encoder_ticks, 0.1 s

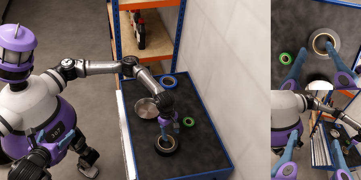R joints 76 31 -36 101 -47 89 -40, 365 -71 1279, -43 79 -44, 85 52 10, 100. L joints 90 41 -79 71 -97 81 11, 660 303 1051, 31 -10 -95, -32 -95 0, 57. Torso joints 252. Camera 858 -259 2003, -39 55 -74, 82 57 -1
2914,2397,1639,3200,1511,3065,1589,100,3073,2517,1145,2855,944,2975,2173,57,252

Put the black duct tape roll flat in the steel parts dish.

2914,2397,1639,3200,1511,3065,1589,100,3073,2518,1145,2850,944,2975,2166,57,252
